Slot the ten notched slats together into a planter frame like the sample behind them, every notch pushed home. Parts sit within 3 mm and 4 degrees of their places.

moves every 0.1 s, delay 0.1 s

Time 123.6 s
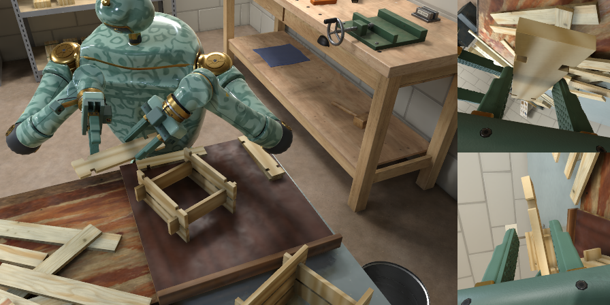C538 R423652446525530408470593523036e353681496 L441656452425561474556537426045e532672486

hold
hold
hold
R500499501
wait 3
R500500501 L500500501
Re497498504 Le499500503
Re495496507 L500500500e499499505
R499500501e495495509 Le499498507
Re494495510 L500501501e500497507
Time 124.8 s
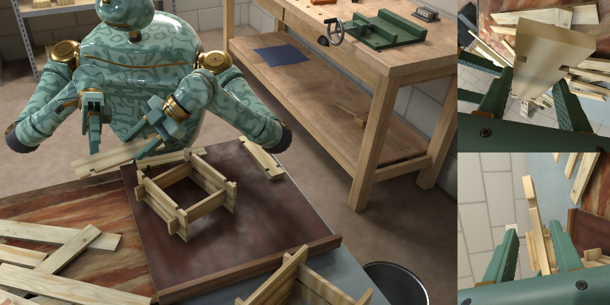C538 R423652446525530408470593522036e352680497 L441656452425561474556537426045e532671487

Re494492510 Le500496509
Re494491512 Le500495510
Re493490513 L500500501e500494511
Re493488514 Le500493512
R500501500e493487515 Le500493513
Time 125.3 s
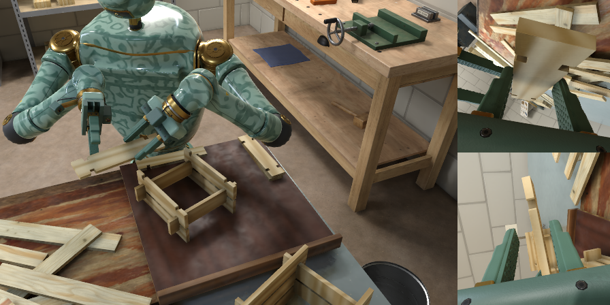C538 R423652446525530408470593523036e349675503 L441657452425561474556537426045e532669492

Re493486515 Le499492513
Re493486515 L501500501e499492513
Re494485514 Le499491513
Re495485514 L500500501500500499500e499491513
Re495485514 Le498490513
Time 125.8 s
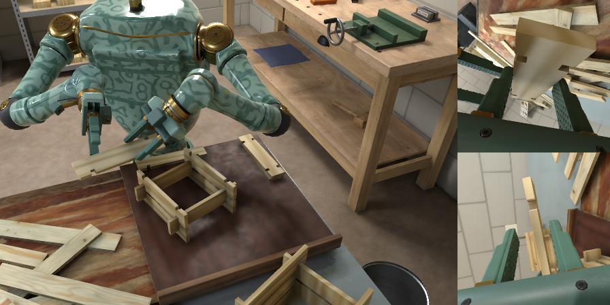C538 R423652446525530408471593523036e346666512 L441657452425561474556537426045e532664500

Re496484514 L500500501e499490513
R499499501500500501500e496484513 Le499490514
Re497484513 Le499490513
R500499501e497483512 Le498490513
Re497484512 Le498490512
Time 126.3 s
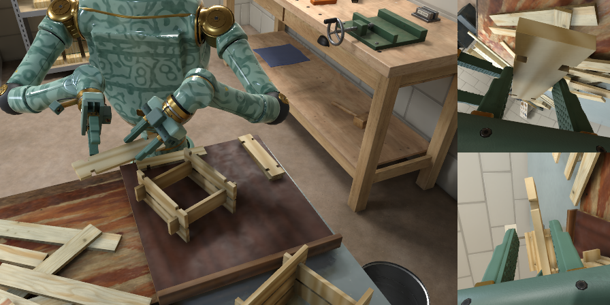C538 R423652446525531408470593523036e344659517 L441657452426561474556537426045e531660505

Re498486510 Le498490511
Re498488508 Le499492509
Re499489507 L501499501e499493508
R500499501e499491506 Le499494506
R500498501e499493505 Le499494505
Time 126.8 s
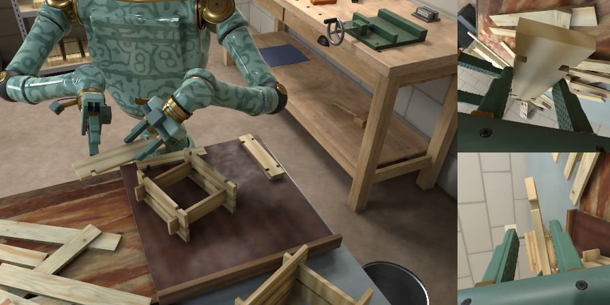C538 R423652446525531408470593523036e344651523 L441657452426561474557537426045e530654511

Re499495503
L500498500
hold
hold
hold
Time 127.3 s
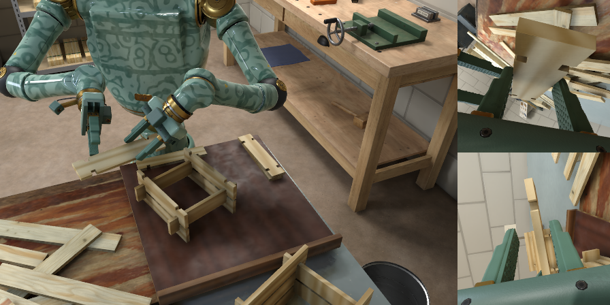C538 R423652446525531408470593523036e344650523 L441656452426561474557537426045e530653512

B500500501
B500500508
B499500519
B498500531
B497500541
R501499501499500500500 B496499550
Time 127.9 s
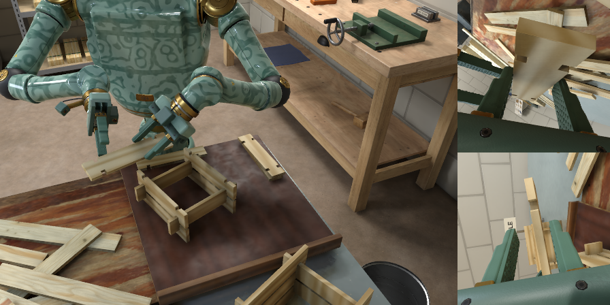C538 R433652446531531410469593521036e350650517 L450656453428561469561537430045e536653521

R500499501 B496499558
B495499565
B495499571
B495499577
B495499580
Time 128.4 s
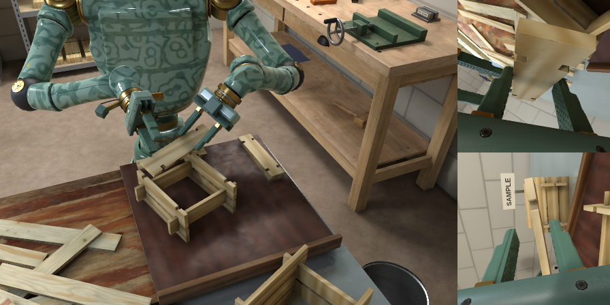C538 R462652451549530418465593513036e364650504 L478656461435561455574537444045e547653543

B494499582
B494499582
B494499581
B495499578
B495499574
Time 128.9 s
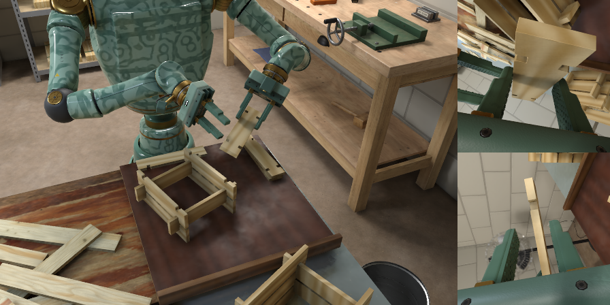C538 R505652470573530438463593501036e399650488 L517656485453561436588537471045e556653588

B495499568
B495499561
B496499553
B497499544
B498499535
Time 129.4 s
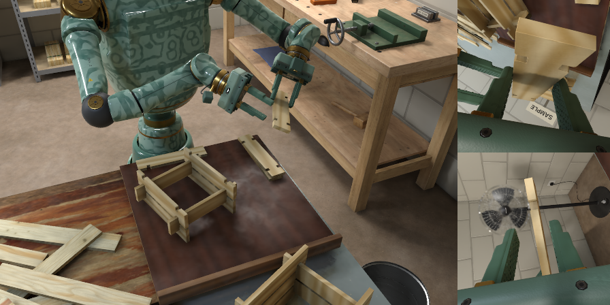C538 R530652492585530456463593493036e421650485 L538656509469561427593537492045e553653616

B499500524
B499500513
hold
hold
hold
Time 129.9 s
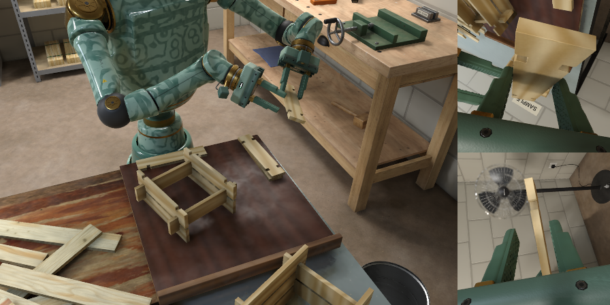C538 R536652498587530461464593491036e426650485 L543656516473561426593537498045e552653622

hold
hold
hold
hold
R507504500501500500500
R514508501502500501496
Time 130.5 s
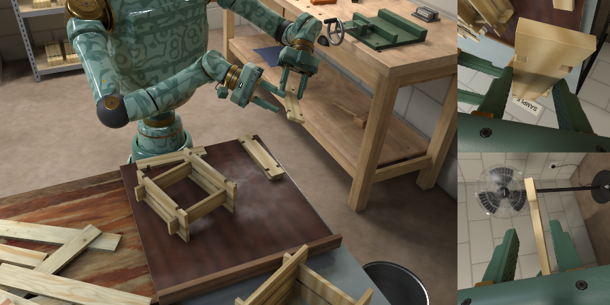C538 R536652498587530461464593491036e426650485 L543656516473561426593537497045e552653622

R517509501502500501500
R516508501501500500494
R511505500
R506502500500500500472
hold
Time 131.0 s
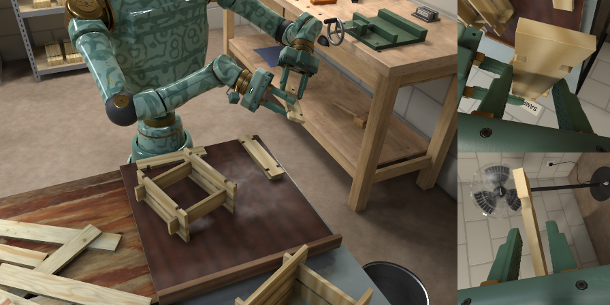C538 R544656498587531462463593493015e431650488 L543656516473561426593537497045e552653622

hold
hold
L499499500500500500516
hold
R500500501500500500500
hold
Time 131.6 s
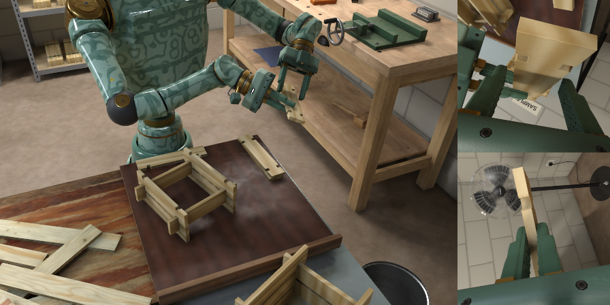C538 R544656498587532462463593493010e432650488 L543656516474561426593537498061e552653622

L500499501
R499499500 L501497504
L502494508
L504489513
R499499500 L505487516
